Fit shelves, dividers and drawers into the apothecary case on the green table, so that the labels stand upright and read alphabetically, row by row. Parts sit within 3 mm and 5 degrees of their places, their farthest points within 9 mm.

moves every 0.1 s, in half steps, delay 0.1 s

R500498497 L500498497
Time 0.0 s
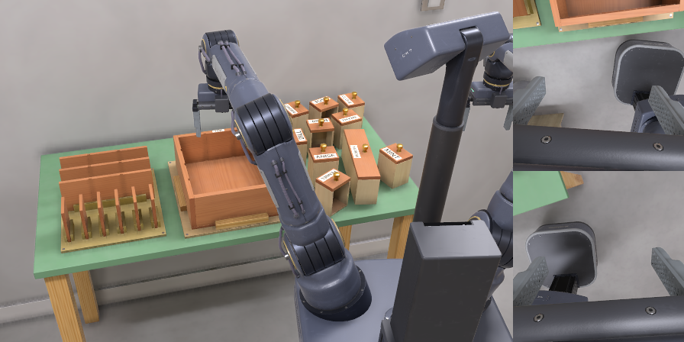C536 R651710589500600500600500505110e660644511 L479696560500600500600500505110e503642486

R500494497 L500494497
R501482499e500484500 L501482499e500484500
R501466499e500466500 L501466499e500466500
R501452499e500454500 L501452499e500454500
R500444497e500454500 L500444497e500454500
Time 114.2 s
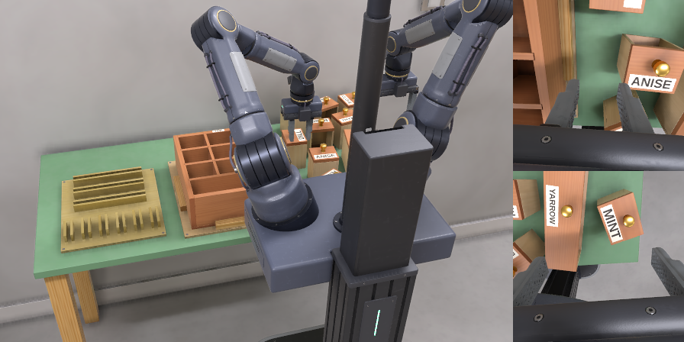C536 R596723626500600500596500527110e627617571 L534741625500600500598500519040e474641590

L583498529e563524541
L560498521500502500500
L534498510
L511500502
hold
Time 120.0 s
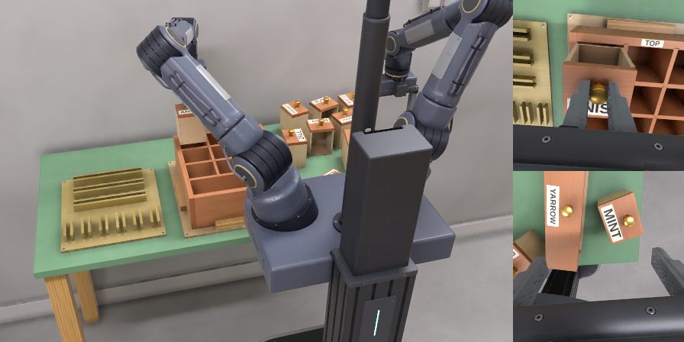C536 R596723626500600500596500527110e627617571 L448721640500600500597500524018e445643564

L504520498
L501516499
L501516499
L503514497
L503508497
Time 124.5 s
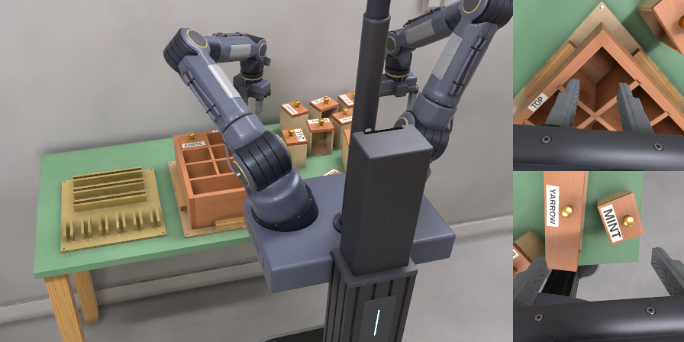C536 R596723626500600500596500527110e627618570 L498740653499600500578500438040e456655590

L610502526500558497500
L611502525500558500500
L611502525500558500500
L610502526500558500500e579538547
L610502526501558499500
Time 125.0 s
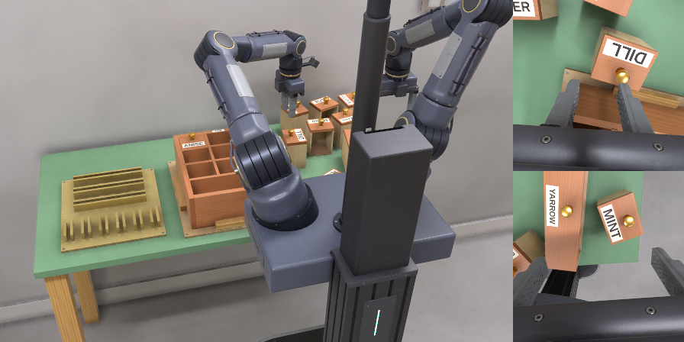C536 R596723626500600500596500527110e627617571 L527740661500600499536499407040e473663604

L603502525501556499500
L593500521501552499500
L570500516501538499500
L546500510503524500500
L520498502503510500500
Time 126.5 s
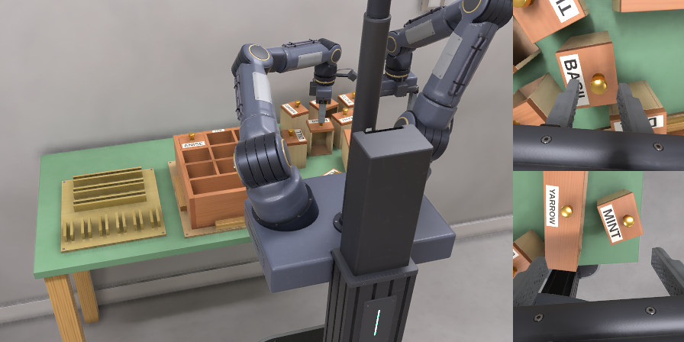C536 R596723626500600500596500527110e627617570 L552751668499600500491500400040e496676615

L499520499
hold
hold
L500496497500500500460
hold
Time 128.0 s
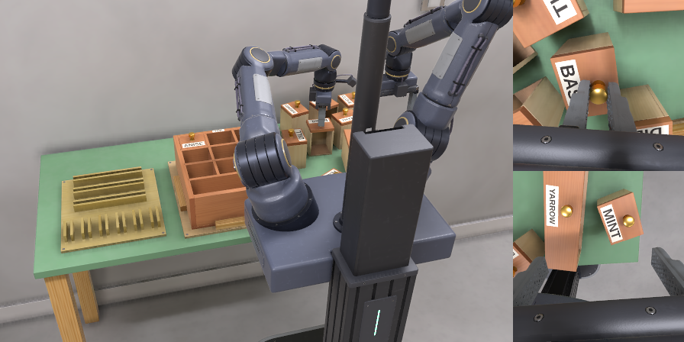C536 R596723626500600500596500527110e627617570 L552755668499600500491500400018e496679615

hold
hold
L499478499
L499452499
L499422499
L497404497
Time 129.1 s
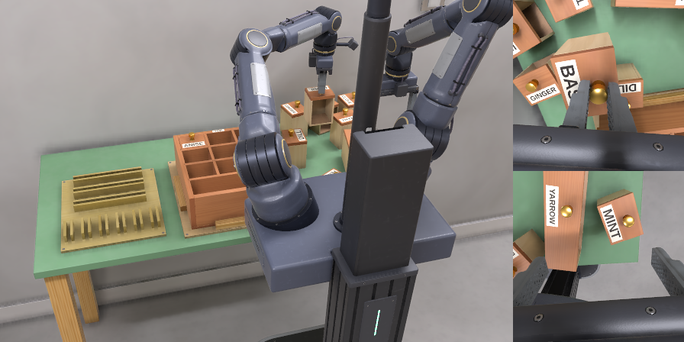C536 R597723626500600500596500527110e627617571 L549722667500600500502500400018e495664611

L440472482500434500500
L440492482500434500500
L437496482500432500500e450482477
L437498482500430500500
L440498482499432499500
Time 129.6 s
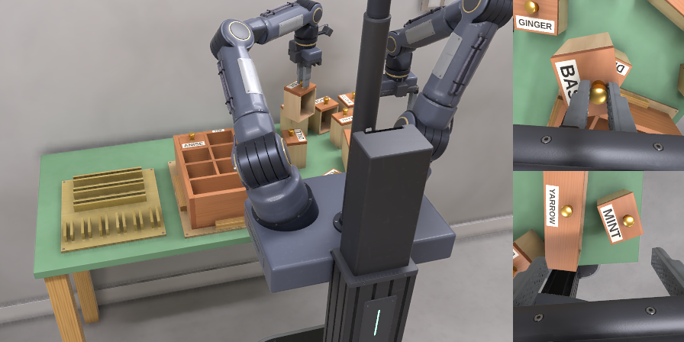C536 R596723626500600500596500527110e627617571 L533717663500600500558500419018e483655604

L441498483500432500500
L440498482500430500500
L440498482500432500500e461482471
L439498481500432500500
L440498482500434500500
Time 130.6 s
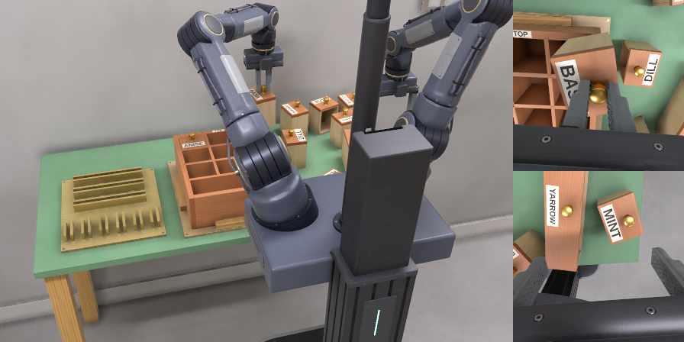C536 R596723626500600500596500527110e627617570 L502717654501600500596499528018e466643587

L439498483500432500500
L439498483500432500500
L440498482500432500500
L443498482500432500500
L441498483500432500500
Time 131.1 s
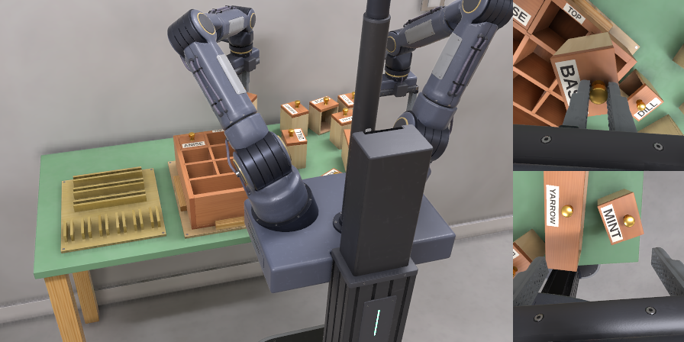C536 R596723626500600500596500527110e627618570 L486717650501600500562499579018e461639579

L441500483500434500500e487492476
L443502482499436501500
L447506483499442501500
L463514487500456500500
L474520492500470500500
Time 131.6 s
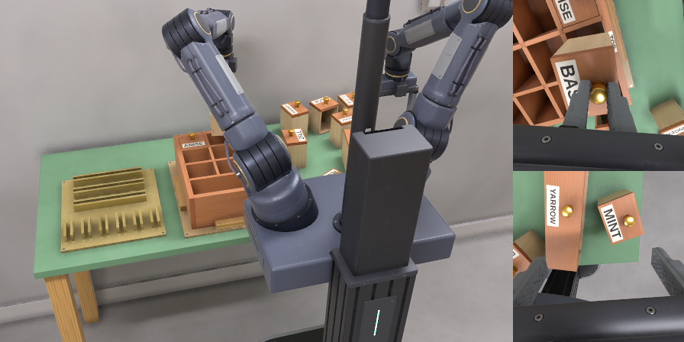C536 R596723626500600500596500527110e627618570 L472718646500600500510500599018e459636573

L489514495500486500500
hold
hold
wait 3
L503498500
hold
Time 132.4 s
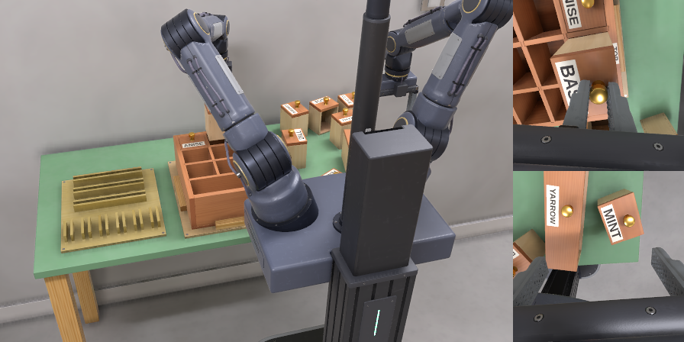C536 R596723626500600500596500527110e627618570 L470721645500600500501500600018e459636572

hold
hold
L503508497
L504518496
L503520497
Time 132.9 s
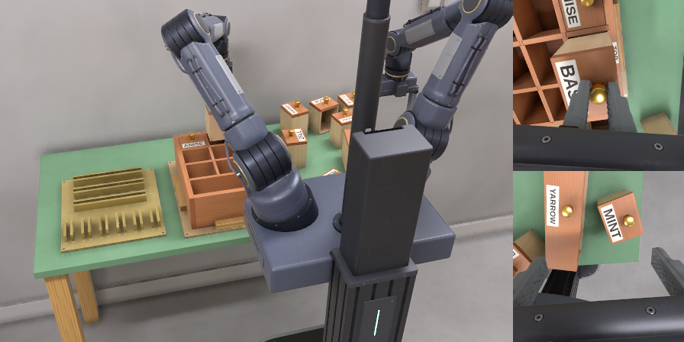C536 R596723626500600500596500527110e627618570 L470722645500600500501500600018e459636572

L500516497
L500516497
L500514497
L501508499
hold
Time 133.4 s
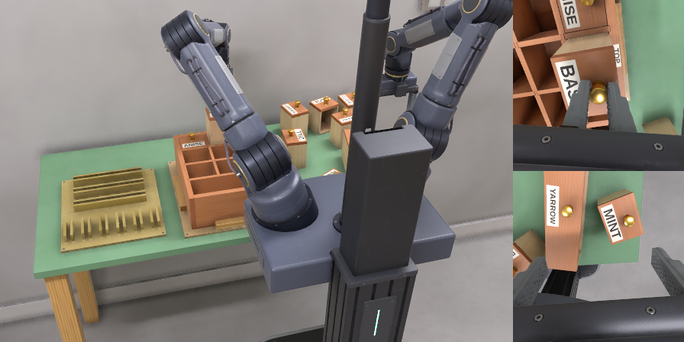C536 R596723626500600500596500527110e627618570 L470727645500600500501500600018e458638574

hold
hold
L500518497
L500540497
L500560497
L500564500e487528523
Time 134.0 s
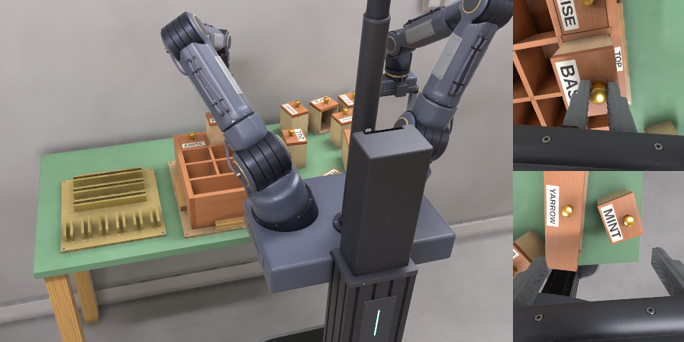C536 R596723626500600500596500527110e627618570 L470733645500600500501500600018e458639575

L500566497
L500560497
L500548497
L501532499
L501520499
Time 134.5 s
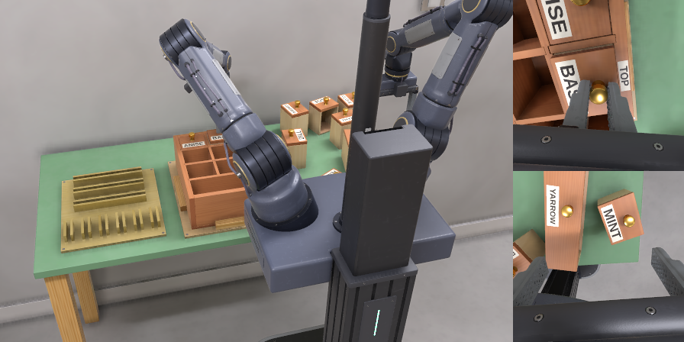C536 R596723626500600500596500527110e627617571 L470748645500600500501500600018e455646581

L501516499
L501510499
hold
hold
L501498499
hold
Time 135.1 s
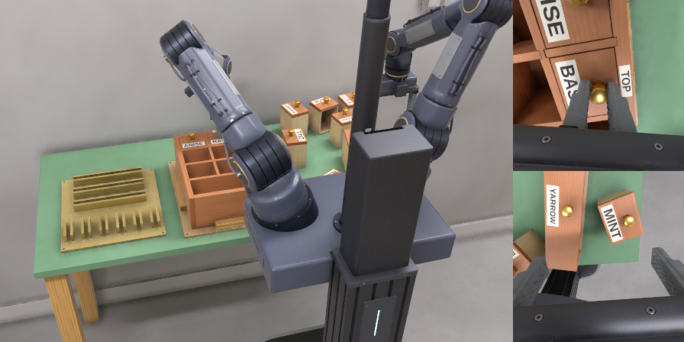C536 R596723626500600500596500527110e627617571 L470751645500600500501500600018e455647583

hold
hold
L501498499500500500522
hold
hold
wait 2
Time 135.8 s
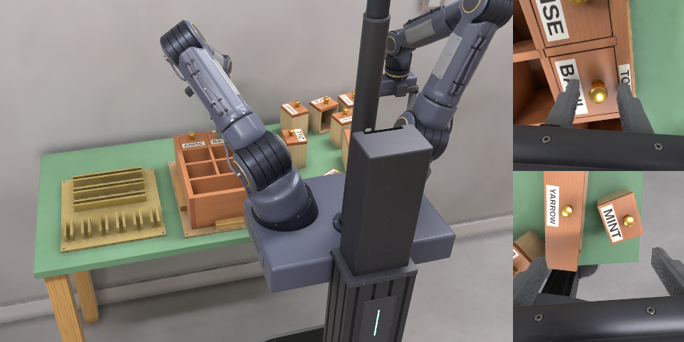C536 R596723626500600500596500527110e627617571 L470751645500600500501500600040e456647583

L499500499
L499492499
L500474497
L513454498501498499500
L535442500500496500500
L561446505500494500500
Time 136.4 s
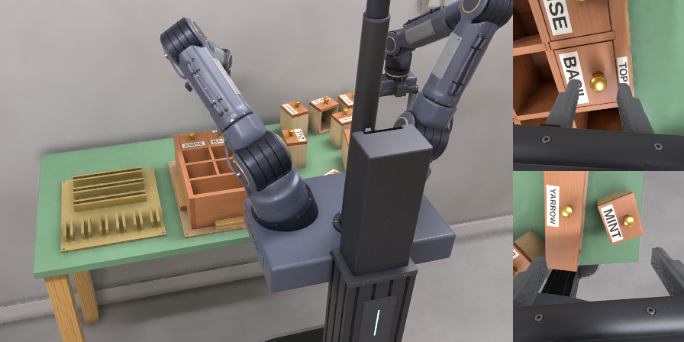C536 R596723626500600500596500527110e627617571 L472745645501600500500500600040e456645581

L589468507500492500500
L603490507500490500500e541496530
L611502508500488500500e546504538
L609504509500488500500e551506540
L612504509500488500500e558508541
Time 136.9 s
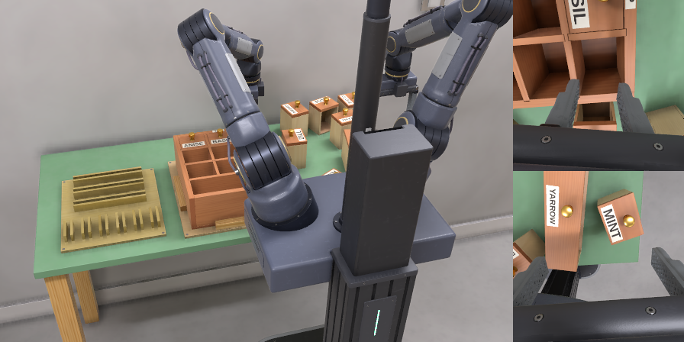C536 R596723626500600500596500527110e627617571 L496740648500600500491500600040e466641585

L612504509500488500500
L602506508500490500500
L592504507501490499500
L568502504501492499500
L544500503
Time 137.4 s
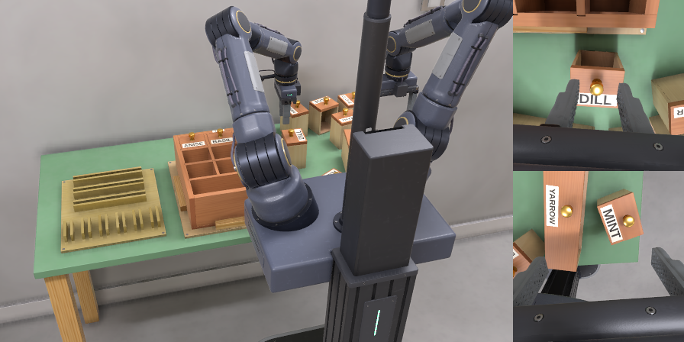C536 R596723626500600500596500527110e627617571 L523741651500600500481500598040e482643595

L518500501
L504500498500500500500
hold
hold
L499498499
hold
L496498499
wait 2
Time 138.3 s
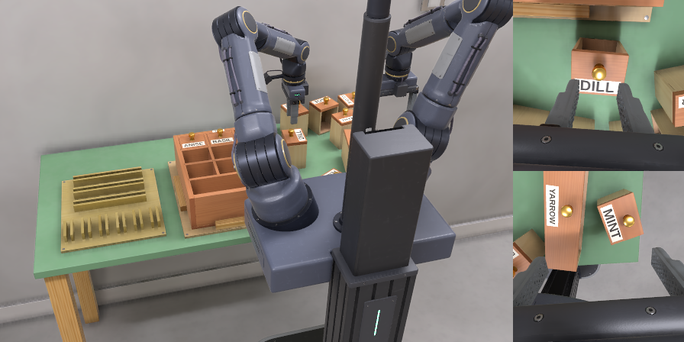C536 R596723626500600500596500527110e627617571 L526741652500600500481500598040e486644597

hold
L500516500
L500534500e499520516
L499546499e499526518
L498548496e502524518
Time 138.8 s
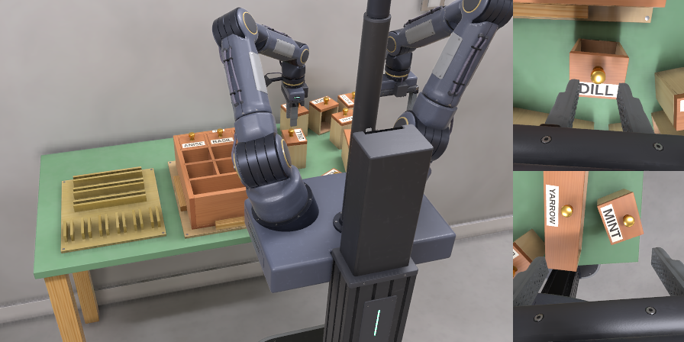C536 R596723626500600500596500527110e627617571 L526745652500600500481500598040e486646598

L500544497e503522517
L500536497
L499520499
L499506499
hold
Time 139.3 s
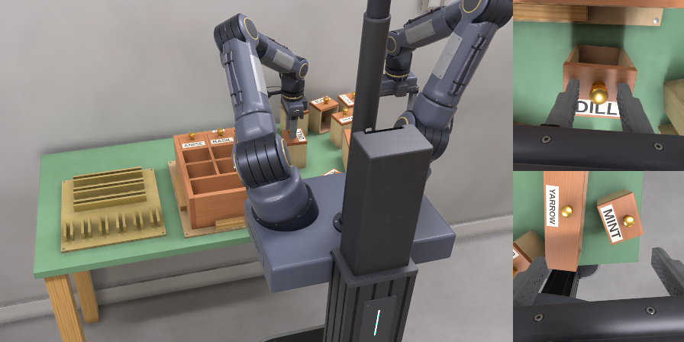C536 R596723626500600500596500527110e627617571 L526755652500600500481500598040e486651602

L500498497500500500460
hold
hold
hold
hold
hold
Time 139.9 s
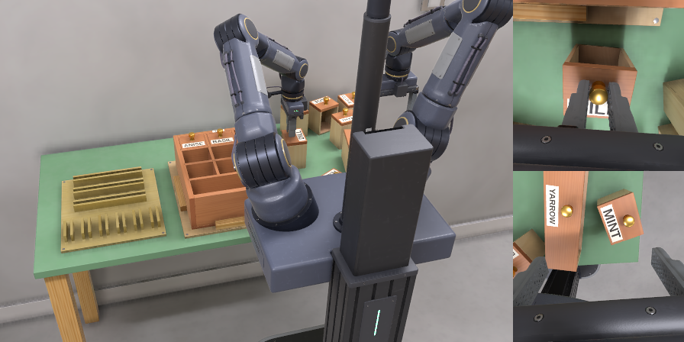C536 R596723626500600500596500527110e627617571 L526755652500600500481500598018e486651602

hold
hold
R496504519500510500460 L499478499
R494508541500522500460 L499452499
R491514571500534500460 L500422500
R489518591500544500500 L500404497
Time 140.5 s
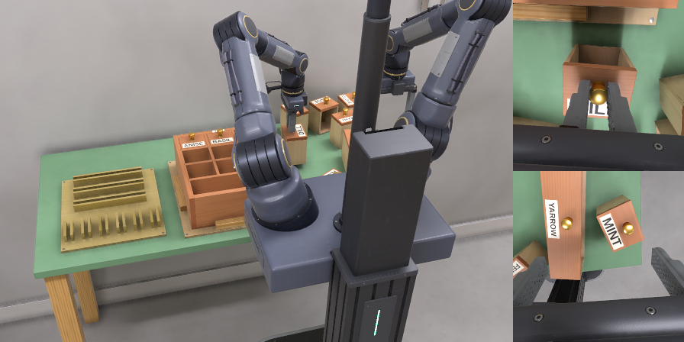C536 R596724631500600499599500517110e626618575 L526749652500600500480500598018e486648600

R486520602503550500500 L496392496500502500500e486458462
R486522605503552500460 L490392493500506500500e482462461
R486522605503552500460 L467400485500518500500e470464456
R486520605500552500472 L443416476500532500500e456468450
R485520607500554500500 L418444464500546500500
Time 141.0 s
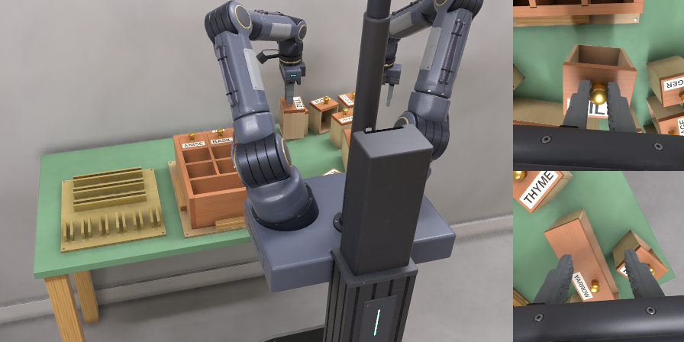C536 R592730659500600499596500472047e620624599 L522723650500600500489500599018e482638590

R485522607503554500500 L405470458500556500500
R485522607503554500500 L398488456500560500500
R486520608503554500500 L395496456500562500500
R486520605503552500500 L397500455499562501500
R486522605501552499500 L397498455499562501500e447498442
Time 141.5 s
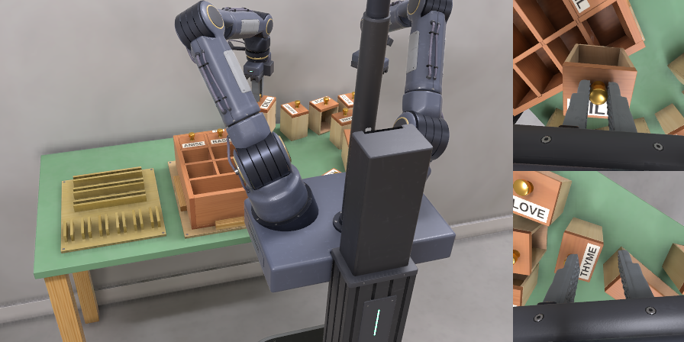C536 R588736687500600500572500430041e609638619 L497717640501600501540499592018e467632574

R487520601500550500500 L398498456500562500500
R489520597501548501500 L395500456500562500500
R492514572503536500500 L398498456500562500500
R496510551503526500500 L398498456499562501500
R498502526 L404502456499558501500
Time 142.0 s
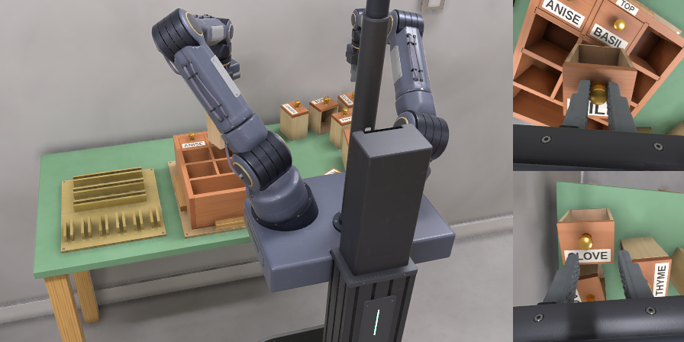C536 R585741710500600499539499408041e599659635 L470717628501600500582499557018e456630558

L417510463500550500500
R501498499 L437516471500540500500e477512478
L460520481500526500500
R500498500500500500500 L484514493500512500500
R501498499
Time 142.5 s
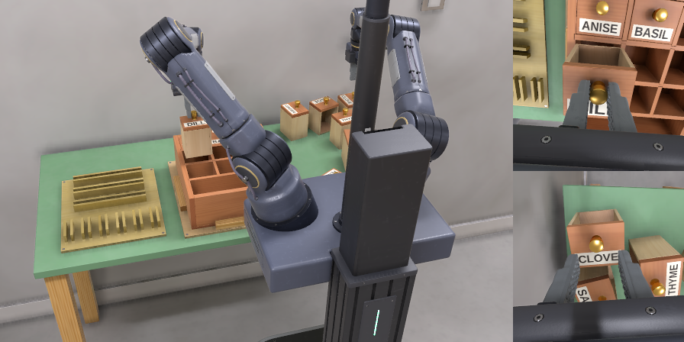C536 R585741712500600500536500407041e598663637 L453721621501600500597499526018e451631549

L501498499
hold
hold
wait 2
R500498497 L504498498
hold
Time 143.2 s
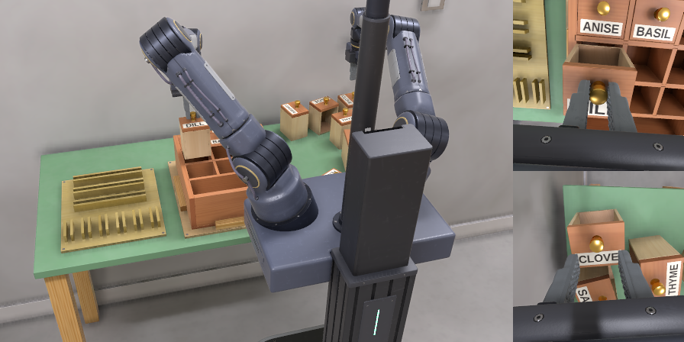C536 R585741712500600500536500407041e598664637 L453721621501600500597499525018e451632549

hold
hold
L501508499
L501518499
L501520499
L500516497
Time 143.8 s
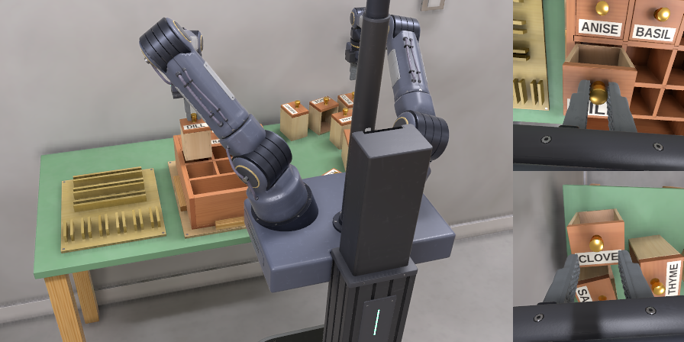C536 R585741712500600500536500407041e598663637 L454723621501600500597499525018e450632549

L500514497
L500514497
L501508499
hold
hold
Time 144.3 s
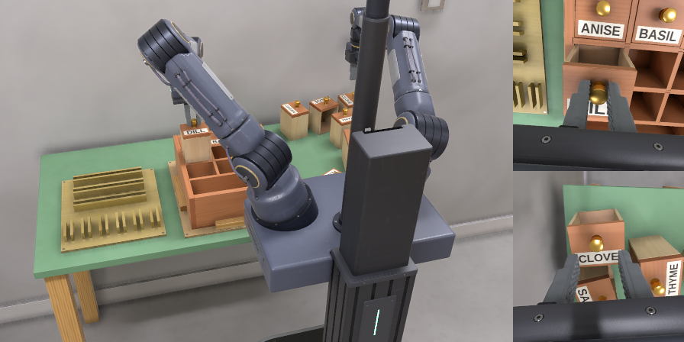C536 R584741712500600500536500407041e598663637 L453727621501600500597499525018e449634551

L501518499
L501540499
L503558497
L503564497
L503568497
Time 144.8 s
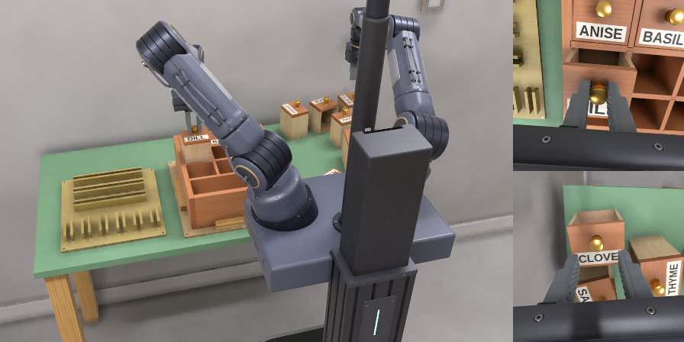C536 R584741712500600500536500407041e598663637 L453734621501600500597499525018e447636554

L501562499
L501546499
L503532497
L503522497e489518512
L503518497e489518509
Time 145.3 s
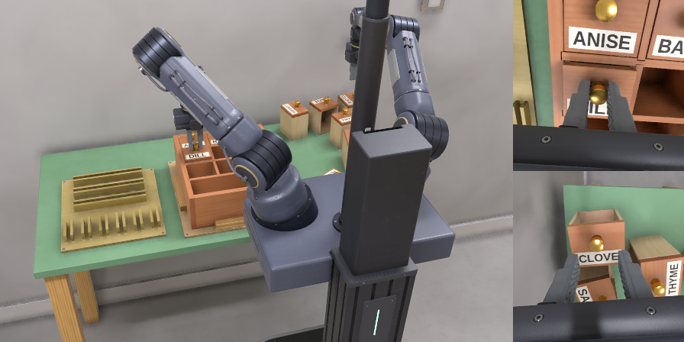C536 R584741712500600500536500407041e598663637 L453749621501600500597499525018e444642560

L501510499
hold
hold
L501498499500500500500
hold
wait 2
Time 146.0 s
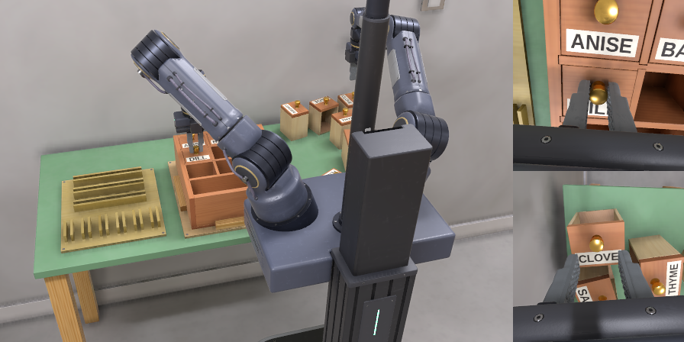C536 R584741712500600500536500407041e598664637 L453751622500600500597500525018e443644560

R501516499 L501498499500500500522
R500536500
R500548500
R500546500
R501544499
R503534497
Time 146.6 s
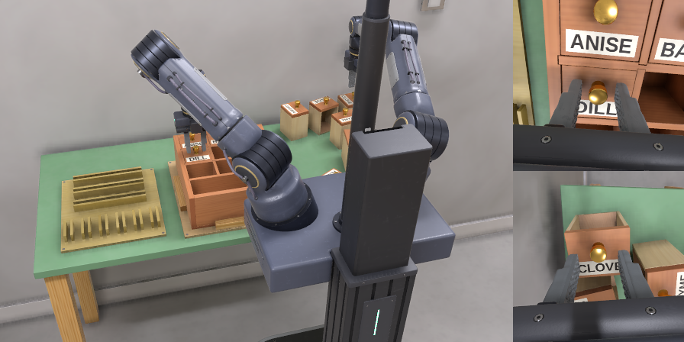C536 R584750713500600500536500407041e597668639 L454751622500600500597500525040e443644561

R501518496
R500506497
hold
R501498499500500500460
hold
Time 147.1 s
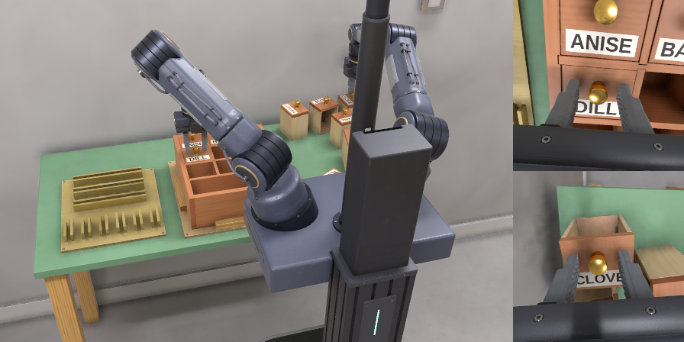C536 R584755713500600500536500407041e597670639 L454751622500600500597500525040e443644560

hold
hold
hold
hold
hold
hold
